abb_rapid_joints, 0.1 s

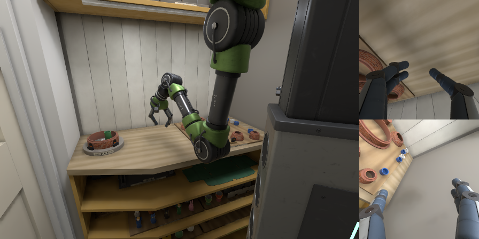R joints -26 5 135 10 -108 18, 532 12 1048, 86 38 -35, 42 -12 90, 126, tips 0 -75 146, 12 74 147, -12 74 147. L joints 55 2 131 -21 -96 -138, 302 565 941, 20 4 -98, -20 98 0, 42, tips 0 30 145, 12 -29 147, -12 -29 147. Torso joints 585. Base. Camera -436 171 1239, 88 35 -32, 37 -93 0
T_ROB_R: MoveAbsJ [-25.8,4.5,134.6,9.9,-107.8,17.6], vmax, fine, tool0;
T_ROB_R: g_MoveTo 126.1;
T_ROB_R: Set_thumb [0.0,-74.9,145.6];
T_ROB_R: Set_index [11.5,73.7,146.7];
T_ROB_R: Set_middle [-11.5,73.7,146.7];
T_ROB_L: MoveAbsJ [54.6,1.9,131.3,-21.2,-96.4,-138.2], vmax, fine, tool0;
T_ROB_L: g_MoveTo 41.7;
T_ROB_L: Set_thumb [0.0,29.9,145.4];
T_ROB_L: Set_index [11.5,-28.9,147.0];
T_ROB_L: Set_middle [-11.5,-29.0,146.8];
Set_torso [584.9];
Set_base [0.0,0.0,0.0];

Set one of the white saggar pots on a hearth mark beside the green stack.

T_ROB_R: Set_index [11.5,73.6,146.8];
T_ROB_R: Set_middle [-11.5,73.6,146.8];
T_ROB_L: MoveAbsJ [46.1,-2.7,135.1,-19.8,-95.2,-138.6], vmax, fine, tool0;
T_ROB_L: g_MoveTo 41.5;
T_ROB_L: Set_thumb [0.0,30.0,145.3];
T_ROB_L: Set_index [11.5,-29.5,147.0];
T_ROB_L: Set_middle [-11.5,-29.1,146.7];
